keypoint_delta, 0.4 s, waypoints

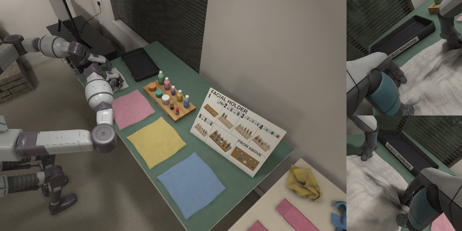R -415 1034 1036, 0 100 0, 66 0 75, 24, tips 22 35 153, 30 79 154, 6 79 155. L -528 1034 1196, 1 100 0, -88 1 -48, 56, tips 21 -20 153, 30 -96 154, 6 -96 154. Base. Camera 1054, -1 80 60, 100 1 0

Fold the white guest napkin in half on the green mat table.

R500505501516500515484500480t502525492i500482495m500490496 L501505501505499502490501493t500495500i500505500m500503500 B500500500
